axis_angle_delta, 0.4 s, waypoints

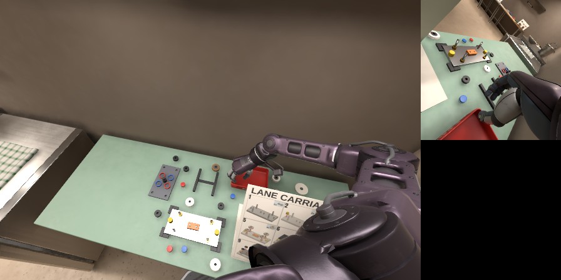R 369 -282 109, 1 0 -100, 29 96 0, 28, tips 13 19 104, 20 60 106, 5 60 105, -8 34 55, -18 33 50. Base. Camera 118 -37 757, 56 -27 -78, -44 -90 0

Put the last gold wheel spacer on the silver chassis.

position: -10.6 -11.7 -0.3; rotation: 0.00 0.08 1.00 4.3; gripper: 2.9; thumb: 0.0 0.0 0.0; index: 0.0 0.0 0.0; ring: 0.0 0.0 0.0; little: 0.0 0.0 -0.1
base: 0.0 0.0 0.0
